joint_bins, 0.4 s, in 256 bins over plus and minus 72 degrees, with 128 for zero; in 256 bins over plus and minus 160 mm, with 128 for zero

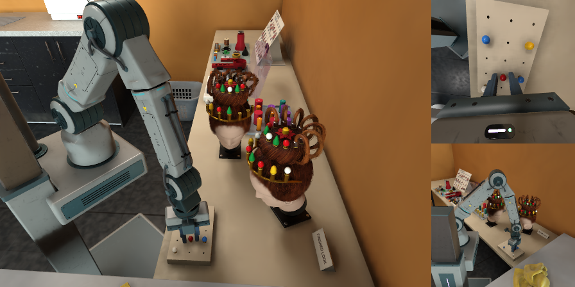R joints 82 40 -2 124 6 16 -141, 103 -404 -16, 0 0 -100, 78 -62 0, 24. Torso joints 518. Base. Camera -176 -779 674, 57 55 -61, 68 -74 -2

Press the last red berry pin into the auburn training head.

128 128 128 128 128 128 128 0 128 128 128 128
